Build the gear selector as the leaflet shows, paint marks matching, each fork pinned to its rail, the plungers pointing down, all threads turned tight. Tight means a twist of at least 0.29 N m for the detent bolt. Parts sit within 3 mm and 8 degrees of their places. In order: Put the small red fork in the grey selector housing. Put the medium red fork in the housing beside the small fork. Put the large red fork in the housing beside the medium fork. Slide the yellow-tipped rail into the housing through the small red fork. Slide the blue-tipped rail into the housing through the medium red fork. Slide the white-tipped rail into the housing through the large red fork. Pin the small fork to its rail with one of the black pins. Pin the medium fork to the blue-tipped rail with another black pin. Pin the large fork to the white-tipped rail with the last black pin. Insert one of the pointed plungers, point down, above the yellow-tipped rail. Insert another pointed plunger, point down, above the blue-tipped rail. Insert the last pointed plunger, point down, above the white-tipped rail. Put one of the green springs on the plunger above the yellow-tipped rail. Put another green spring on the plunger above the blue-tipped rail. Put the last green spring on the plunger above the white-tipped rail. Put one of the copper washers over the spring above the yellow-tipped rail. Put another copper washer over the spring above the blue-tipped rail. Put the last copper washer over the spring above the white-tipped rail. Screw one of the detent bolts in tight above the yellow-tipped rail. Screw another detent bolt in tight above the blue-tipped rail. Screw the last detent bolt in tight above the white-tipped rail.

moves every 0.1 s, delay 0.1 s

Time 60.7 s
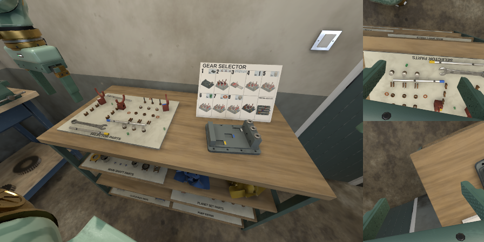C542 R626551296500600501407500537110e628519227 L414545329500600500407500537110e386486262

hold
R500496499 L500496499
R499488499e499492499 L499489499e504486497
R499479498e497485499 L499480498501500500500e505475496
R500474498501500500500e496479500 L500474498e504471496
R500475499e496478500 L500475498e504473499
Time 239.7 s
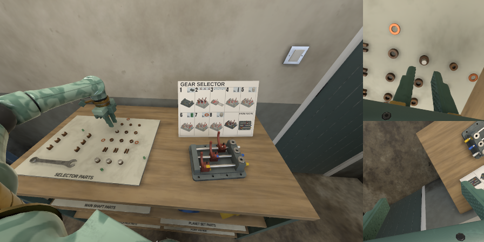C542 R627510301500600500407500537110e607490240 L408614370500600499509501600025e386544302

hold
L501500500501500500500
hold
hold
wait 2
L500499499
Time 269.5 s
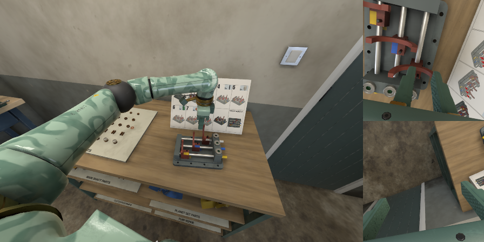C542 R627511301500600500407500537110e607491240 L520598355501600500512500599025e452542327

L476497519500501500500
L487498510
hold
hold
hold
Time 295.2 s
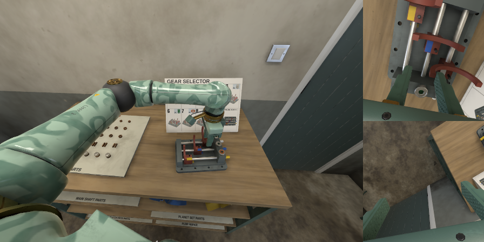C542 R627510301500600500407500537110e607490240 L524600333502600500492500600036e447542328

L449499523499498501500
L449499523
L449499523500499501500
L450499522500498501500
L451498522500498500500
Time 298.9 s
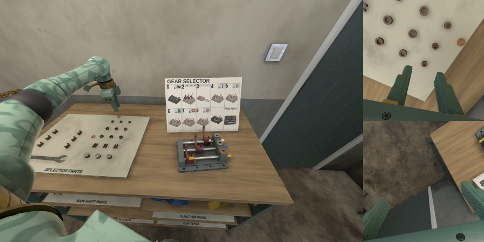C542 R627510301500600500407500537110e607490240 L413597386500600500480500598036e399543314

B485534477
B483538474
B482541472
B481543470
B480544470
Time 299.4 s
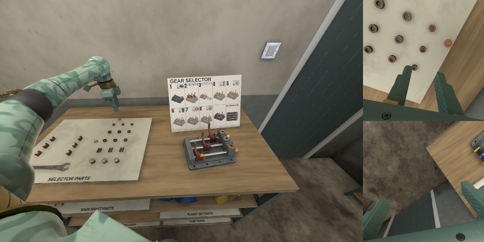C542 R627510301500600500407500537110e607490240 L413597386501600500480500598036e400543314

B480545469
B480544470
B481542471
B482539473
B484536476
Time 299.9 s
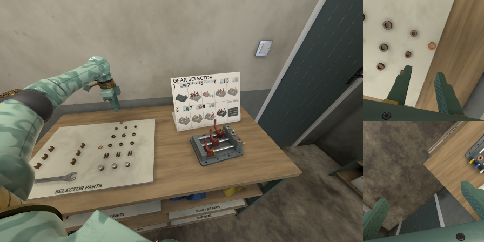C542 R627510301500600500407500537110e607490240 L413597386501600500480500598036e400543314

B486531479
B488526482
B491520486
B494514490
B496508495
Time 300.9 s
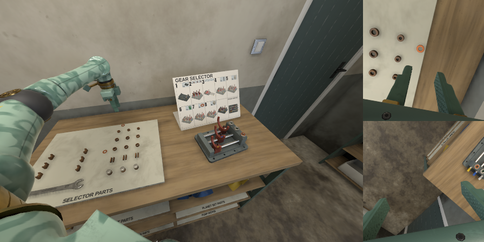C542 R627510301500600500407500537110e607490240 L413597386501600500480500598036e400543314

hold
hold
L499513498
L498527496
L498538495500499501500
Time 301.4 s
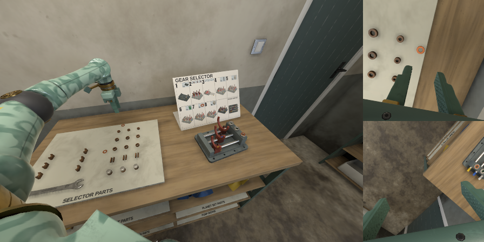C542 R627510301500600500407500537110e607490240 L413603385500600500480500598036e399545314

L498540495
L499535496
L499525497
L499513498
hold
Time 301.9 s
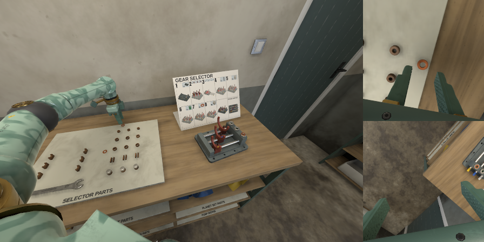C542 R627510301500600500407500537110e607490240 L412618384500600500479500598036e399551313

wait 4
L499500499
hold
hold
hold
L500509499
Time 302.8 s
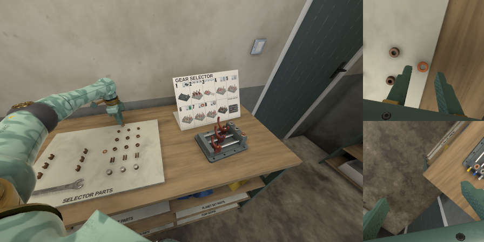C542 R627510301500600500407500537110e607490240 L412619383500600500479500598036e399552313

L500518499
L500518499
L500512500
L500506500
L501502500
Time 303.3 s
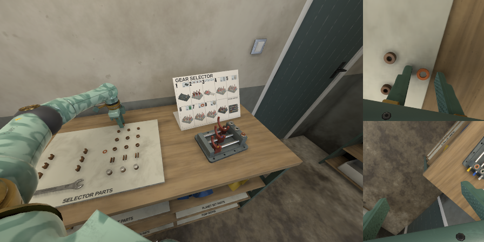C542 R627510301500600500407500537110e607490240 L412626383500600500479500598036e400554313

hold
L500500499
L499500499500499500465
hold
hold
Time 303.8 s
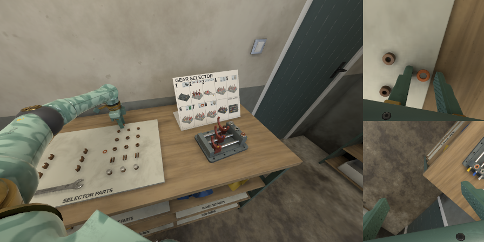C542 R627510301500600500407500537110e607490240 L412626383500600500478500598019e401555313

hold
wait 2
L500492500
L500482499
L500469499
L502459499
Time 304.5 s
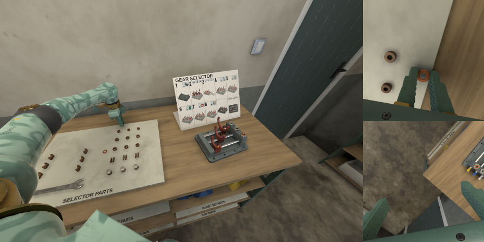C542 R627510301500600500407500537110e607490240 L412621383500600501478499598019e399552312

L508453496499501500500
L517456492e494480498
L531470486
L543486481
L549495478
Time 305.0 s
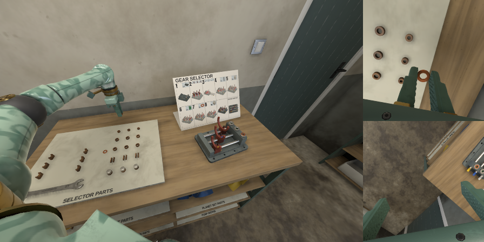C542 R627511301500600500407500537110e607491241 L422602379499600501479499598019e395545311

L551498478499501500500
L552499478
L552499477
L552498477
L551498478
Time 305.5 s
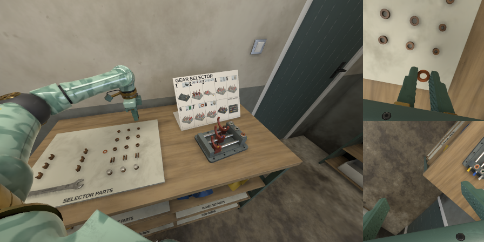C542 R627511301500600500407500537110e607491240 L448601367499600500479500598019e400545314

L551498478500501499500
L551498478
L551498478499501500500
L550498478499501500500
L550498478
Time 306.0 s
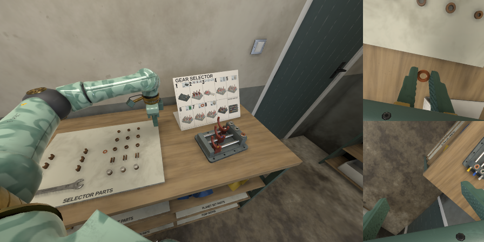C542 R627511301500600500407500537110e607491240 L475600356499600499481500598019e413544322

L550498478500501499500
L550498478
L551498478
L550498478
L550498478500501500500
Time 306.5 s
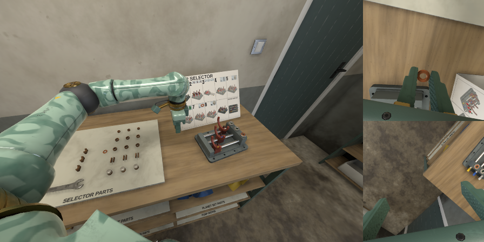C542 R627511301500600500407500537110e607491240 L499599345500600499482501598019e429543326

L550497478
L550497478
L550498479501501499500
L550498479
L550497478
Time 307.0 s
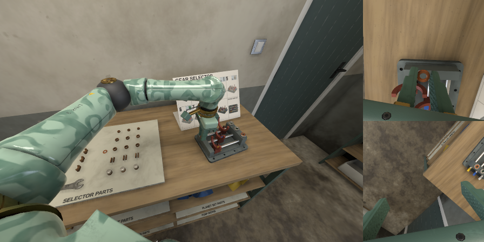C542 R627511301500600500407500537110e607491240 L529598332500600499483501599019e459541326

L548497479
L540498482500501499500
L530499487
L516499493
hold
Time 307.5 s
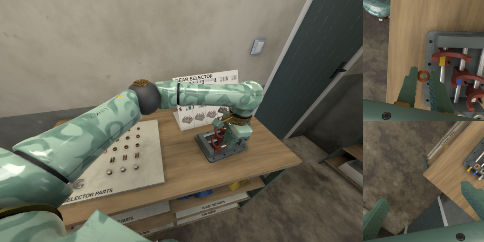C542 R627511301500600500407500537110e607491240 L550597323500600499484501599019e477540320

hold
hold
hold
hold
B501498502
B503493506
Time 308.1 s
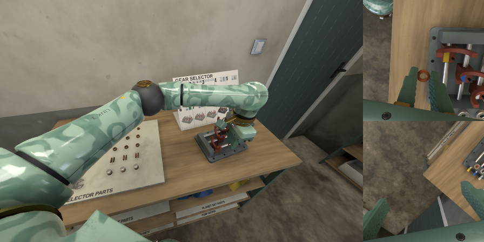C542 R627511301500600500407500537110e608491241 L550597322500600499484501599019e477540320

B507486513
B511478520
B514470526
B517464532
B520459537
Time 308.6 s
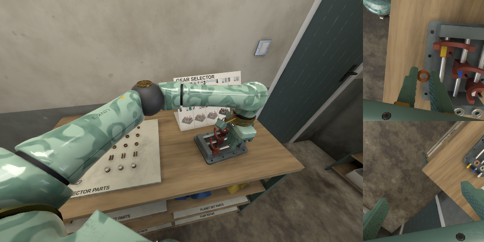C542 R628511301500600500407500537110e609491242 L550597322501600499484501599019e478541320

B523455541
B525451545
B526448547
B526448547
B526448547
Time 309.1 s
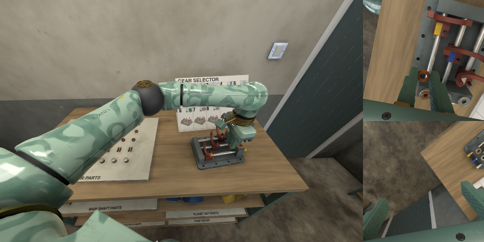C542 R627511301500600500407500537110e610491243 L550597322500600499484501599019e478540320

B526449546
B524452543
B522456539
B519461535
B516466531
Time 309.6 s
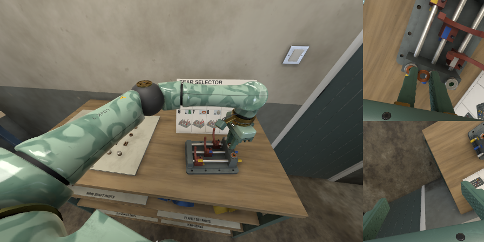C542 R627511301500600500407500537110e609491242 L550597322500600499484501599019e477540320

B513473525
B510481517
B506488510
hold
hold
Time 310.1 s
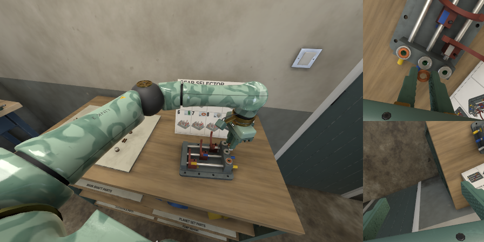C542 R627511301500600500407500537110e607491240 L550597322500600499484501599019e477540320

hold
hold
hold
L500511500
L499521501
